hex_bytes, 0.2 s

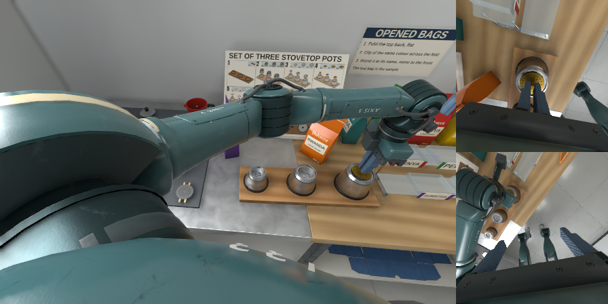R 355 161 199, 0 100 0, 71 0 -71, 110. L 372 426 343, 1 100 1, -8 1 -100, 7. Base. Head 45 47. Camera 537, 0 73 68, 100 0 0

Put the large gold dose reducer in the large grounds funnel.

8008008008008008000007FA805833800800800FFF800800800800800
